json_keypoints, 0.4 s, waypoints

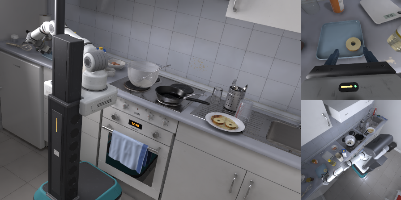R 317 717 52, 76 -3 -65, -4 -100 0, 77. Base. Camera -1065 -1057 771, 78 46 -42, 56 -81 16
{"arm": {"points": [225.0, 720.3, 129.4, 318.4, 765.0, 51.9, 314.7, 668.4, 52.0]}, "base": [0.0, 0.0, 0.000]}

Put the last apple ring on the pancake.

{"arm": {"points": [253.1, 721.7, 99.8, 346.4, 766.5, 22.2, 342.7, 669.8, 22.3]}, "base": [0.2, 0.0, 0.000]}
